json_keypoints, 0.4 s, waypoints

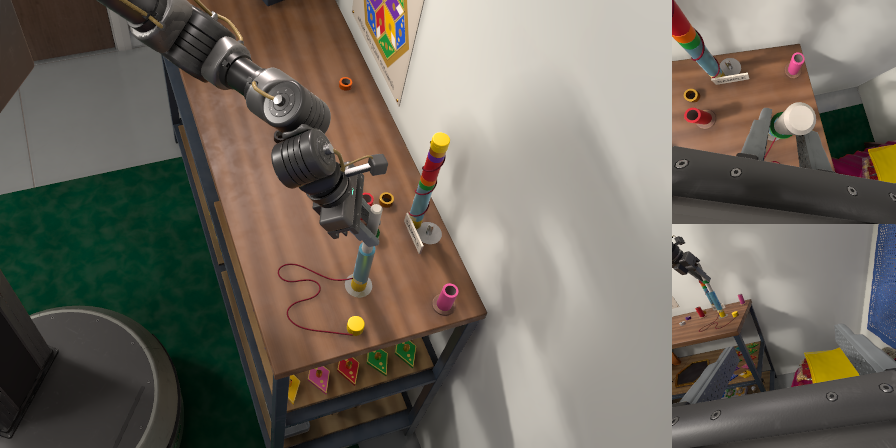R 334 -366 165, 83 55 -13, 56 -83 3, 110. L 620 251 195, 57 11 -81, 19 -98 0, 29. Base. Camera 663 -407 1218, -8 53 -84, 96 28 8
{"right": {"points": [235.2, -431.8, 180.7, 298.0, -311.9, 163.2, 370.4, -419.8, 166.5]}, "left": {"points": [551.3, 237.2, 292.3, 624.7, 226.7, 194.8, 615.3, 274.4, 194.8]}, "base": [0.0, 0.0, 0.000]}

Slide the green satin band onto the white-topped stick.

{"right": {"points": [235.0, -432.4, 180.5, 297.8, -312.5, 163.1, 370.2, -420.5, 166.3]}, "left": {"points": [550.7, 236.8, 252.7, 624.1, 226.5, 155.4, 615.1, 272.8, 155.2]}, "base": [0.1, 0.0, 0.001]}
